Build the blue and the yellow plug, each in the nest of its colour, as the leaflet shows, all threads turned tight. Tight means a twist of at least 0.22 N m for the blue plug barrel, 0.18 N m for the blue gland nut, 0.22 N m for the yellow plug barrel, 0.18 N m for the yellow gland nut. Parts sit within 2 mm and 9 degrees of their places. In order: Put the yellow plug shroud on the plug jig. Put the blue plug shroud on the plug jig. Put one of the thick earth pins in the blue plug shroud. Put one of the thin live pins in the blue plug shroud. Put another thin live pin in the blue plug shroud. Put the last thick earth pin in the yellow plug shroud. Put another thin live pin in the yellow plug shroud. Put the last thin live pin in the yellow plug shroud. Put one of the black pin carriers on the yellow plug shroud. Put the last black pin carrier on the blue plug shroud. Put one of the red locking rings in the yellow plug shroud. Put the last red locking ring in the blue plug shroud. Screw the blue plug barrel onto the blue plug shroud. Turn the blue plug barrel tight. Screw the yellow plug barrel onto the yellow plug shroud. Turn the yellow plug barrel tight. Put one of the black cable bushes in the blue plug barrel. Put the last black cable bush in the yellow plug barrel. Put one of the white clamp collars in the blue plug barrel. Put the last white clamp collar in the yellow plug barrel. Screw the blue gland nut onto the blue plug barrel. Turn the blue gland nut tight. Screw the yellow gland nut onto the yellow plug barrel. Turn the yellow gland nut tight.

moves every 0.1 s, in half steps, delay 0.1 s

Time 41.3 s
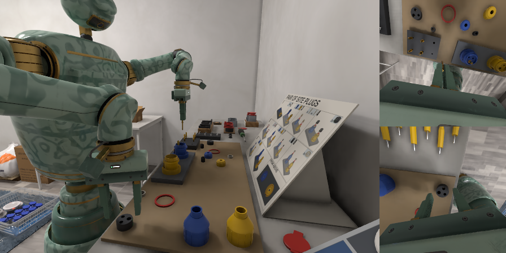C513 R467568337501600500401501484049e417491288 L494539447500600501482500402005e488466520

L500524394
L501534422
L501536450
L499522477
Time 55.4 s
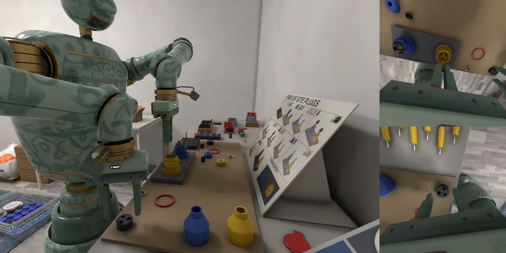C513 R467568337501600500401501484049e417491288 L484546393500600501481500402007e494466460

hold
hold
hold
L500506500
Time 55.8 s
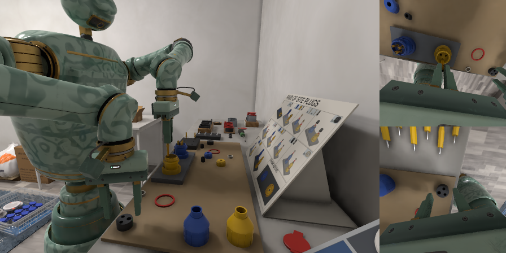C513 R467568337501600500401501484049e417492288 L484547393500600500481500402007e494466460

L500512500
L500516500500498500500
L499518502
L499524502500500500500
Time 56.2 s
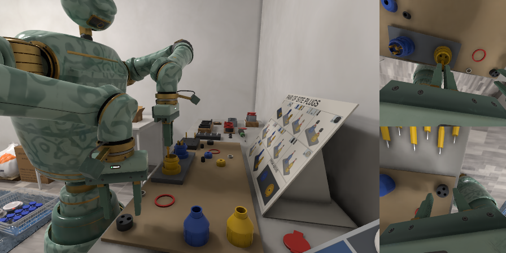C513 R467568337501600500401501484049e417492288 L485550392500600500482500402007e494468460

L500530500
L500530500
L500524500
L499516502
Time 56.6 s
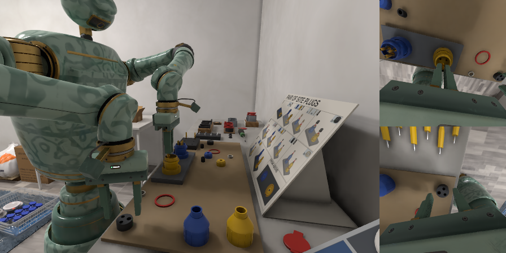C513 R468568337501600500401501484049e417492288 L485556393500600501482500402007e495472459

L499510502
hold
hold
L500502500500500500510
L500502500500500500508
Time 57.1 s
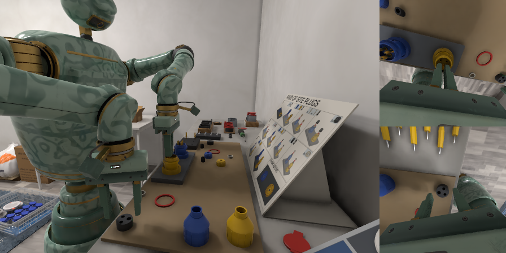C513 R467568337501600500401501484049e417491288 L485558393500600500482500402007e495473459

hold
hold
L499494502
L499478502
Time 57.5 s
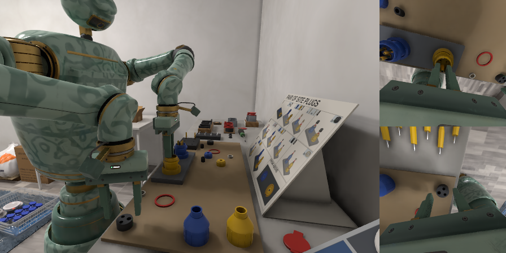C513 R467568337501600500401501484049e417492288 L485558393500600500482500402015e496473458

L501462507
L507450532e505472540
L515448559
L522466586
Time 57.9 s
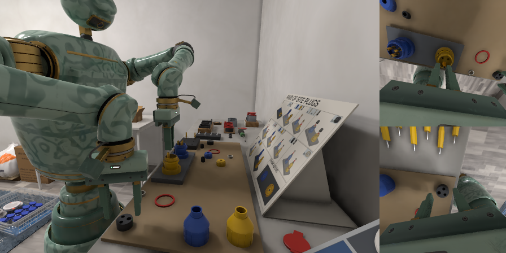C513 R467568337501600500401501484049e417492288 L485551395500600500482500402015e496469463

L529486606
L530498616
L531500619
L532500617
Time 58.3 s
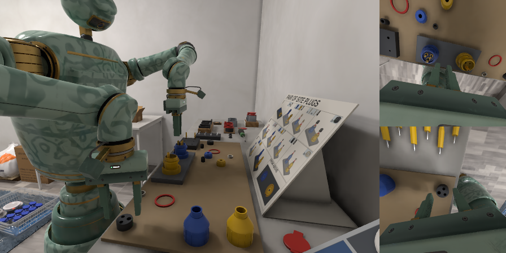C513 R468568337501600500401501484049e417492288 L491547416500600500482500402015e498465485

L531500619
L531500619
L531500619502500501503
L531502619
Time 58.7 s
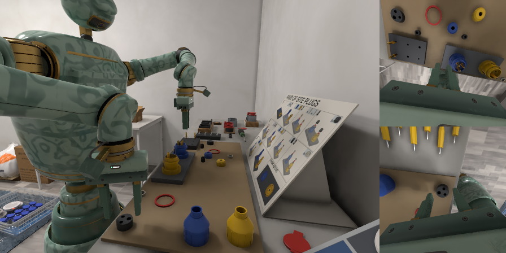C513 R467568337501600500401501484049e417492288 L498546441500600499482499402015e493467510

L530508618
L530530614
L529550606
L522552579
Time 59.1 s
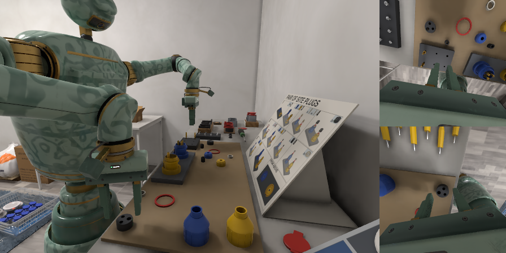C513 R467568337501600500401501484049e417492288 L505549466499600499482499402018e482473533

L513542551
L507522525
L502508508501500498500
L499500502
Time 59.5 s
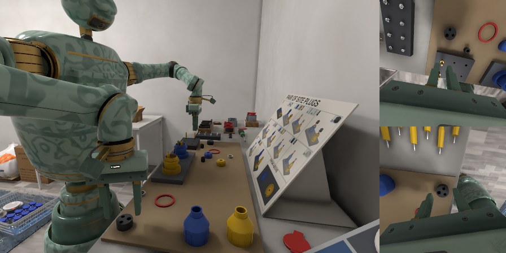C513 R467568337501600500401501484049e417492288 L509558478499600500482500402018e477480540

hold
L498502499
L500516500
L500528500
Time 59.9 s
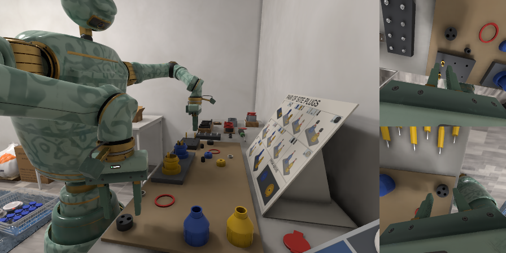C513 R467568337501600500401501484049e417492288 L509558478500600500482500402018e477480540

L500526500
L500516500
hold
L498500499500500500482
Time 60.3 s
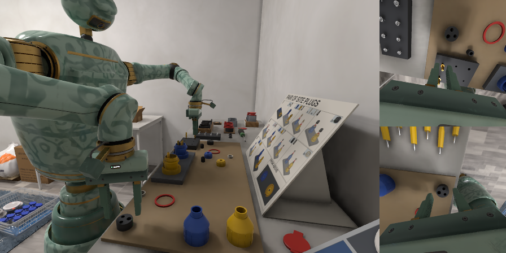C513 R468568337501600500401501484049e417492288 L509563478500600500481500402018e478482539

hold
hold
hold
L499496502
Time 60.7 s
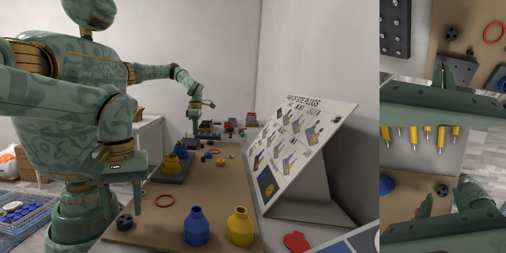C513 R467568337501600500401501484049e417492288 L509564478500600500481500402005e478482539

L499476502
L498452499
L499420495
L496400486
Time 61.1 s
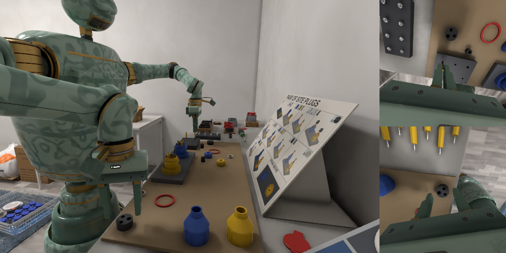C513 R468568337501600500401501484049e417492288 L509558478500600500482500402005e477481540

L488410456
L481434425502498501500
L476464397502496501500
L471486378
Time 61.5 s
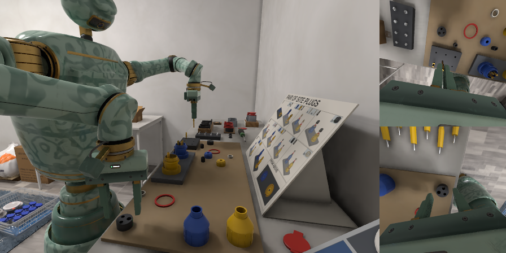C513 R467568337501600500401501484049e417492288 L507540470500600501482501402005e479471535

L467498371497496501500
L468500369
L468500369498496499500
L468500369498496499500
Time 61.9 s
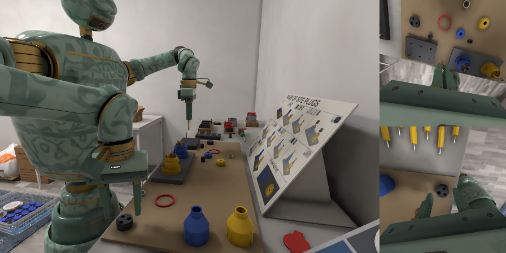C513 R468568337501600500401501484049e417492288 L500539443500600501485501401005e491463512

L467500371497496501500
L469502372497496501500
L470510375
L470522382498496499500
